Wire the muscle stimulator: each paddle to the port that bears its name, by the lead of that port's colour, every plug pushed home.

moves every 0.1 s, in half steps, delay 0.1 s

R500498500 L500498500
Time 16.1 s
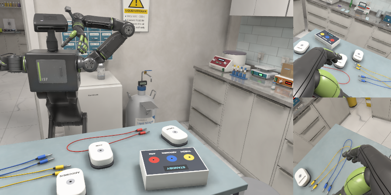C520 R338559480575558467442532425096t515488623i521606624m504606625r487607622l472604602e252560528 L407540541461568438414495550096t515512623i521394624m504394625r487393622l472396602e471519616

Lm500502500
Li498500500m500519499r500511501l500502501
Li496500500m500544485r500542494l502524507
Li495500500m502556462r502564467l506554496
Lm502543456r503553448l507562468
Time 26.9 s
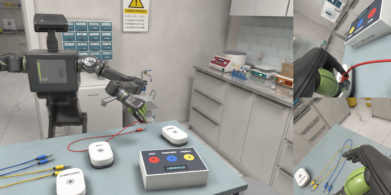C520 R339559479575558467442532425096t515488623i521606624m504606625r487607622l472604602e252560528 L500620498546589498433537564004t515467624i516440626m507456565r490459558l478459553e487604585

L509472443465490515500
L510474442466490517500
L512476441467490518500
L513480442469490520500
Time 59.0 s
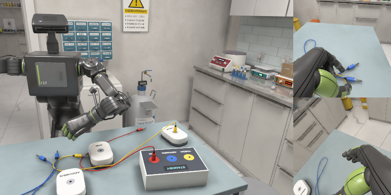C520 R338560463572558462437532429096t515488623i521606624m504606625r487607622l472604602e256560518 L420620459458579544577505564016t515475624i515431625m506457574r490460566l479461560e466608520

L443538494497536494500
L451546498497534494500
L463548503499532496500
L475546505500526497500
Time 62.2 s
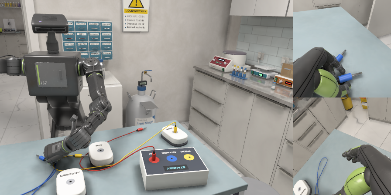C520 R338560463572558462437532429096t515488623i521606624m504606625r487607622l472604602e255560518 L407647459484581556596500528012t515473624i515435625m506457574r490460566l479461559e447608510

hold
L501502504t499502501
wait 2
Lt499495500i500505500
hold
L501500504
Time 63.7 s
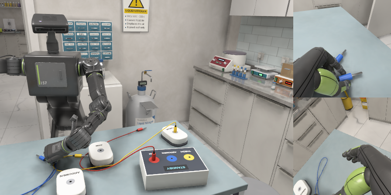C520 R338560463572558462437532429096t515488623i521606624m504606625r487607622l472604602e256560518 L407647460484581556596500528003t517467624i516441625m506456573r490460565l478461559e447608510

Li502513496m500500497r500500497l501499497
Lm500500497r500500497
Lm500500497r500500497l500500498
Lm500500497r500500497l500500498
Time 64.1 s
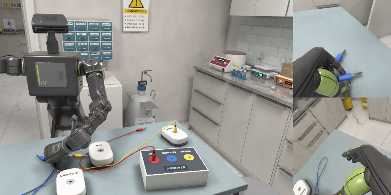C520 R338560463572558462437532429096t515488623i521606624m504606625r487607622l472604602e255560518 L407647460484581556596500528003t517466624i516441625m507456570r490460562l479460556e447608510

hold
Lm500500497r500499497l500499498
hold
L501492501m500500497l500499498
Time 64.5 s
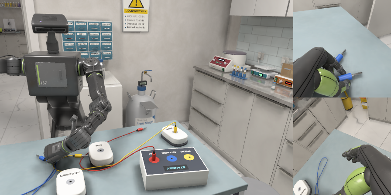C520 R338560463572558462437532429096t515488623i521606624m504606625r487607622l472604602e255560518 L407647460484581556596500528003t517466624i516441625m507456567r491460559l479460554e447608510

L503478503m500500497r499499499
L507460501497498497500t501488496i502511496m500499498r499499499
L516446502492494491500t501492498i501506498m500499498l500499499
L528436500486492486500t501494498i501505498m500499500r500498499
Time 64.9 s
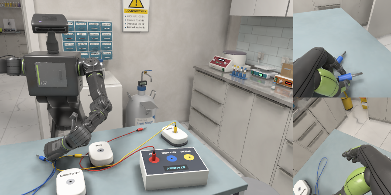C520 R338560463572558462437532429096t515488623i521606624m504606625r487607622l472604602e255560518 L408642459485582555596499529003t516466624i516441625m507456563r490459557l478459552e450608511

L544432499480490480500m500500501r500499500l500500501e554478515
L557432498476490479500t501493498i501507498e558470516
L562436498476490479500t501494499i501506499r500500501
L569438496475492477500t501492498i501508498
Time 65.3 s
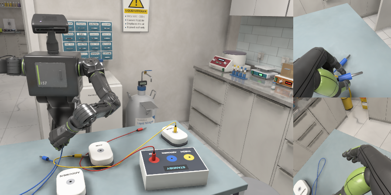C520 R338559463572558462437532429096t515488623i521606624m504606625r487607622l472604602e255560518 L416630458492590542593491536004t516466624i516440625m507455564r490458557l478459552e459604514

L574444495475494477500t501491497i501509497r500499500l501500499
L576446495473494479500t501493498i500508498m500500499r500499499
L579448495473496479500t501494498i500506498
L582450492473498479500m499500500
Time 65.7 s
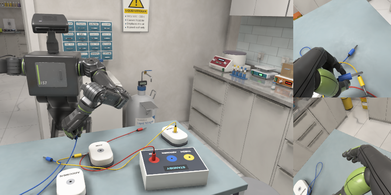C520 R338560463572558462437532429096t515488623i521606624m504606625r487607622l472604602e255560518 L432618456506597524589484544003t516466624i516440625m507455564r490457557l478459552e470597518

L583452494473498481500i501506498m500500501r500501501l500500501
L583454494473500481500m500500502
L586458494472500483500
L591460492472502483500
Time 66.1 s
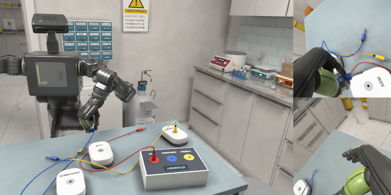C520 R338560463572558462437532429096t515488623i521606624m504606625r487607622l472604602e255560518 L453607453522598502585480549004t516466624i516440625m507455564r490458558l478459552e480590525

L591462492470502484500
L592462491470502484500
L593468492472502486500
L596472492470504487500
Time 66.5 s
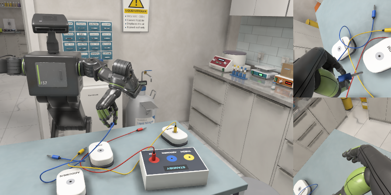C520 R338559463572558462437532429096t515488623i521606624m504606625r487607622l472604602e255560518 L474599450533592480584481552004t516466624i516440625m507455565r490458558l478459552e487587532

L598476491472504488500
L598482491470504490500
L599488489470504490500t502494499
L599498489472504491500
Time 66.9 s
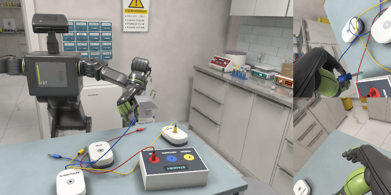C520 R338559463572558462437532429096t515488623i521606624m504606625r487607622l472604602e255560518 L493594447538584462584485553004t516466624i516440625m507455565r490458558l478459552e490587537

L599508489472504491500
L595524491470504493500
L589540491470504493500
L576552492473504493500t501493498i501507498
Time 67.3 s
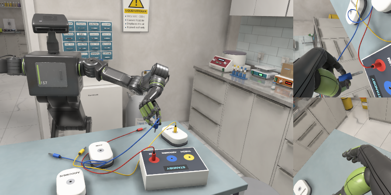C520 R338559463572558462437532429096t515488623i521606624m504606625r487607622l472604602e255560518 L517597443541571442585493552004t517466624i516440625m507455565r490458558l478459552e493590543

L555558496477504494500t501492498i501508498m500500499e501524513
L534556497482504496500t501493498i501507498r500499499l500500499
L518550499487502498500t501494498i501506498
L507538499493500499500l501500500
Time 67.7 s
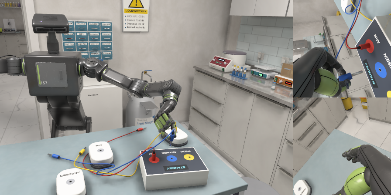C520 R338560463572558462437532429096t515488623i521606624m504606625r487607622l472604602e255560518 L528608441541561432586498550004t517466624i516440625m507455564r490458558l478459552e493594545

L501524499m500500501r500500501
L497510500
L497502503
hold
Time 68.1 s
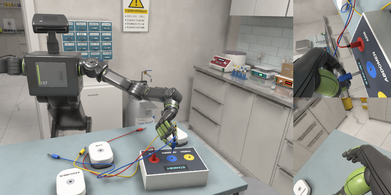C520 R338559463572558462437532429096t515488623i521606624m504606625r487607622l472604602e255560518 L530615440542558430586499550004t517467624i516440625m507455565r490457558l479459552e492597545

hold
hold
hold
L496496501
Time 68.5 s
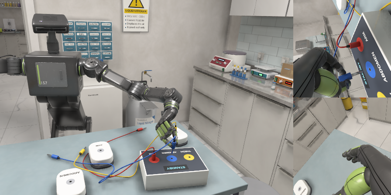C520 R338559463572558462437532429096t515488623i521606624m504606625r487607622l472604602e255560518 L530615440542558430586499550004t517466624i516440625m507455565r490457558l479459552e492597545

L493494501
hold
hold
hold
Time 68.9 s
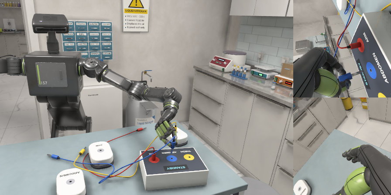C520 R338559463572558462437532429096t515488623i521606624m504606625r487607622l472604602e255560518 L529614440542558430586499550004t517466624i516440625m507455565r490457558l479459552e492598545

L499502504492500497500
L499508504484500493500
L497512506485500490500
L497510506489500491500
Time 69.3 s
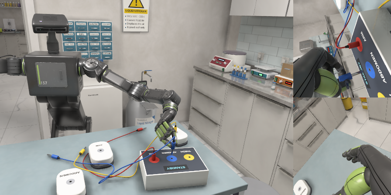C520 R338559463572558462437532429096t515488623i521606624m504606625r487607622l472604602e255560518 L529616441544551426586499550004t517466624i516440625m507455565r490457558l479459552e492602549

L499510504493500496500
L499508501494500497500
L497508500
L497506503
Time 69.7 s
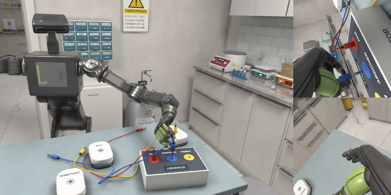C520 R338559463572558462437532429096t515488623i521606624m504606625r487607622l472604602e256560518 L529618441545546424586499551004t517466624i516440625m507455565r490457558l479459552e492604551

L497508503
L497508503
hold
hold
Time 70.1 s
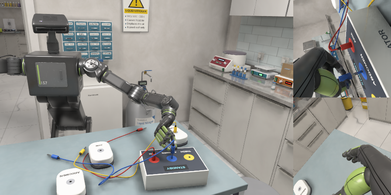C520 R338559463572558462437532429096t515488623i521606624m504606625r487607622l472604602e256560518 L529621441545546424586499551004t517466624i516440625m507455565r490457558l479459552e491605551

hold
L499492501
L499488501
L497486503
L497488503
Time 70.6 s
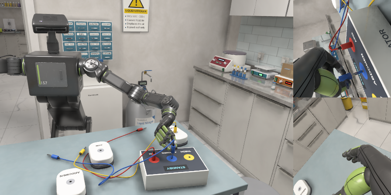C520 R338559463572558462437532429096t515488623i521606624m504606625r487607622l472604602e256560518 L529620441545546424586499551004t517466624i516440625m507455565r490457558l479459552e491605551

hold
hold
hold
L497500503
L496502504
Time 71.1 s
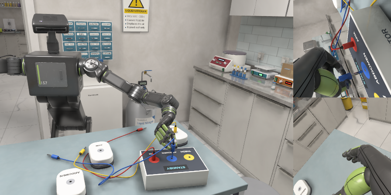C520 R338559463572558462437532429096t515488623i521606624m504606625r487607622l472604602e256560518 L529619441545546424586499551004t517466624i516440625m507455565r490457558l479459552e492604551

L496504504
L499506504
L499508501
L499508501
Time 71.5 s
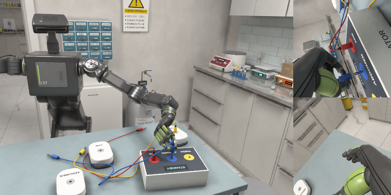C520 R338559463572558462437532429096t515488623i521606624m504606625r487607622l472604602e256560518 L529620441545546424586499551004t517466624i516440625m507455565r490457558l479459552e492605552

hold
hold
hold
L496498501t501489497i502511497m500500501r500501500l500500501
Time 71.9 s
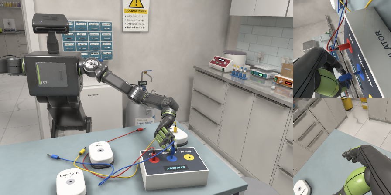C520 R338559463572558462437532429096t515488623i521606624m504606625r487607622l472604602e256560518 L529622441545546424586499551004t517466624i516440625m507455565r490457558l479459552e491606551

L496500501t502482494i503517494
L497504503t502480493i503519493m500500499r499500499l500500499
L500508503r499499498
L501516504i502519492m500500498
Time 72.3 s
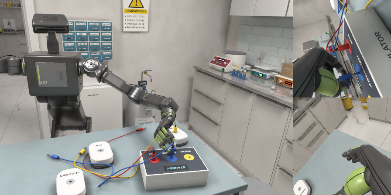C520 R338559463572558462437532429096t515488623i521606624m504606625r487607622l472604602e256560518 L529623441545546424586499551002t517466624i517441625m507456565r490458558l479459553e491606552

L501524504t502478492i503521491
L500532503t504474489i505525489
L500534500t504470487i506529486m500499499
L500534503t506467484i507533483
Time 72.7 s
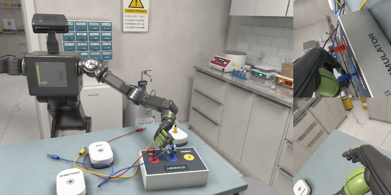C520 R338559463572558462437532429096t515488623i521606624m504606625r487607622l472604602e256560518 L529625441545545423586500550002t516465624i516441625m507455564r490457556l478459552e490608551

L501536504t508464481i508536479
L501538501t508460477i509539476l500499499
L501534499
hold
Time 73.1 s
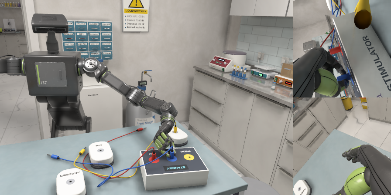C520 R338559463572558462437532429096t515488623i521606624m504606625r487607622l472604602e256560518 L529629441545545423586500551001t513463623i516440625m507454563r490457556l478458551e489609551

L500520500t508462478i509540475
L499510499
L497502497
L499496499
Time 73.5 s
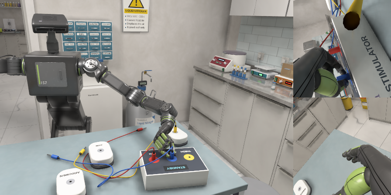C520 R338559463572558462437532429096t515488623i521606624m504606625r487607622l472604602e256560518 L529629442545545423586500551001t513464623i516441625m507454563r490457556l478458551e489609551

L499494499
L497492500
L497494500
hold
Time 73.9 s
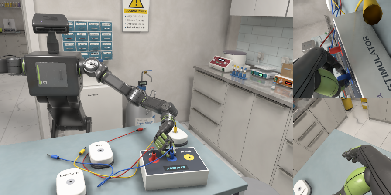C520 R339559463572558462437532429096t515488623i521606624m504606625r487607622l472604602e256560518 L529628441545547424586499551001t514464624i516441625m507454563r490457556l478458551e490609551

hold
L499496501t503478491i504522491
Lt500499500i500500501
Lt500502500i500498500
L497496503t500504500i500496500
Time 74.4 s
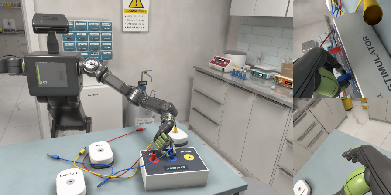C520 R338559463572558462437532429096t515488623i521606624m504606625r487607622l472604602e256560518 L529628441545546424586499550004t514466624i516439626m507454563r490457556l478458551e490609551

L494488508t501510499i500491499m500500502r500501502l500501501
L489478517t501510500i500490500m500502507r500500504l501503503
L480462525501500501500t500507500i499496500m500501505r500501505l501502506e521486541
L471450531504498504500t500502500m499500506r500501503l501501503
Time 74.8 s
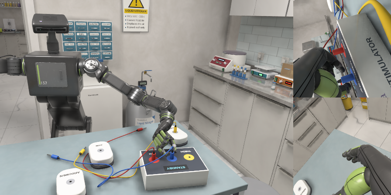C520 R338560463572558462437532429096t515488623i521606624m504606625r487607622l472604602e256560518 L527625444545547424586499551018t515476624i516430625m507456568r490458560l478460554e492608557

L467450527511494509500t500499500m499500505r501503504l500500502
L466456517520490514500m500500502r500502504l500500502
L469462511525488517500t500499501m500500502
L472466508528486520500m500500502r500500502
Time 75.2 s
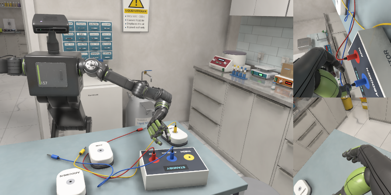C520 R338559463572558462437532429096t515488623i521606624m504606625r487607622l472604602e256560518 L521617448545558432583500555016t515475624i515431625m506456571r490460564l478460556e496602562

L472468508530482519500r500500502l500500502
L469466508530482516500
L465468507528482514500m500500501
L460470505530480513500l501500501
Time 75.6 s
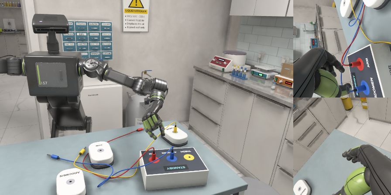C520 R338560463572558462437532429096t515488623i521606624m504606625r487607622l472604602e256560518 L515611451544576453576497565016t515475625i515432625m506456573r490460566l478460559e497595557

L458472505530480510500
L455474505531478509500
L453478504531478506500
L450478504530478504500
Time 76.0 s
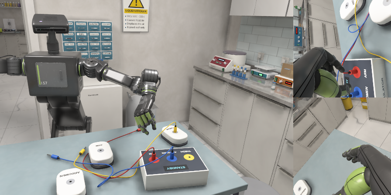C520 R338559463572558462437532429096t515488623i521606624m504606625r487607622l472604602e256560518 L506606453544587478565486575016t515475625i515432625m506456574r490460566l479460559e495591547

L446482505528476500500
L443486505528474497500
L439490504528474495500
L439492504527474493500
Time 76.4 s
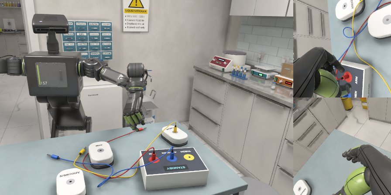C520 R338559463572558462437532429096t515488623i521606624m504606625r487607622l472604602e256560518 L493603454546588509548467581016t515475625i515432625m506456574r490460566l479460559e488587533

L438498505524474490500
L435502505523472489500
L435506505520472486500e464488457
L436508507517472483500e469482466
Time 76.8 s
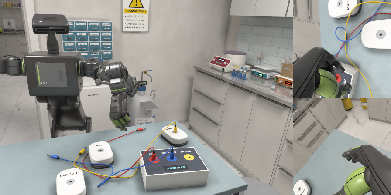C520 R338559463572558462437532429096t515488623i521606624m504606625r487607622l472604602e256560518 L480604456548581533527450582016t515475625i515432625m506456574r490460566l479460559e480584523

L438512508514472480500e471478467
L441514508511470480500e471478470
L443516508506470480500e472476471
L443516508504470479500e472466474
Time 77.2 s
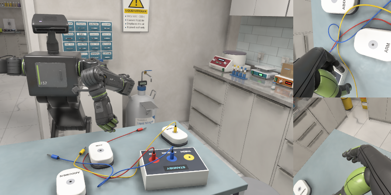C520 R338560463572558462437532429096t515488623i521606624m504606625r487607622l472604602e256560518 L469606458550571549504441581016t515475625i515432625m506456574r490460566l479460559e475581518

L446518508503470480500e471458473
Re501500499 L449520508500470480500e468460476
L453522510496470479500e465466476
L455522511495468477500e459466476
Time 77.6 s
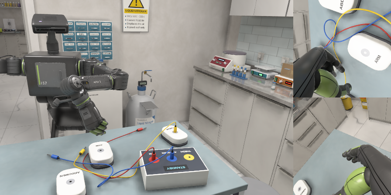C520 R338559463572558462437532429096t515488623i521606624m504606625r487607622l472604602e256560518 L457611460549562561477441578016t515475625i515432625m506456574r490460566l479460559e469573513

L457524511493468479500e458470477
L459522510492470480500e455476477
L460520511489470480500e455480477
L463526511487470482500e456490478
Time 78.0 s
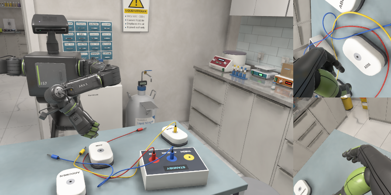C520 R338559463572558462437532429096t515488623i521606624m504606625r487607622l472604602e256560518 L446617462542558569448453571016t515475625i515432625m506456574r490460566l479460559e458566507

L466524511486470483500e456488481
L469526511486470483500e455490483
L470524512483470483500e459496484
L472524511482470484500e458492486
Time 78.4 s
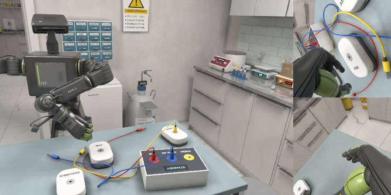C520 R338560463572558462437532429096t515488623i521606624m504606625r487607622l472604602e256560518 L440622464535560571430467563016t515475625i515432625m506456574r490460566l479460559e451564504

L476528513482470484500e458490488
L479526513480472486500e469500491
L482526510479472487500e477514491
L486530511479472487500
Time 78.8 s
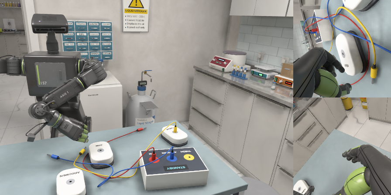C520 R338560463572558462437532429096t515488623i521606624m504606625r487607622l472604602e256560518 L433629466526568568413486547016t515475625i515432625m506456574r490460566l479460559e443563502

L489528511480476489500
L493526510482478490500
L497528508486482491500
L499530507490488496500
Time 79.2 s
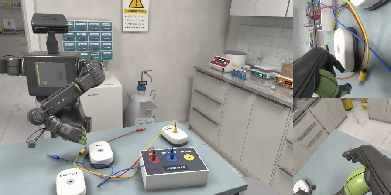C520 R338560463572558462437532429096t515488623i521606624m504606625r487607622l472604602e255560518 L431636468521575563406499533016t515475625i515432625m506456574r490460566l479460559e441568501

L500526506494494497500
L501518504
L501510504
hold
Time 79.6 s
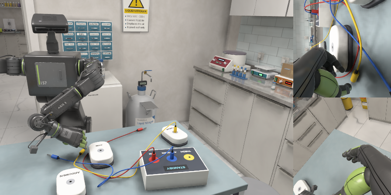C520 R338560463572558462437532429096t515488623i521606624m504606625r487607622l472604602e255560518 L431640468520576561405501531016t515475625i515432625m506456574r490460566l479460559e441570500

hold
L501498501499500501500
hold
Lt500498500
L500508497t501493499i501505499r500499499
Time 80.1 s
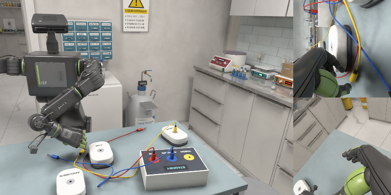C520 R338560463572558462437532429096t515488623i521606624m504606625r487607622l472604602e255560518 L431641468520577561405500531015t515474625i515432625m506456574r490460566l479460559e441570500

L499518496t500498500i500501500
L499526496t500501500i500501500
L500524497499502501500
L501518501
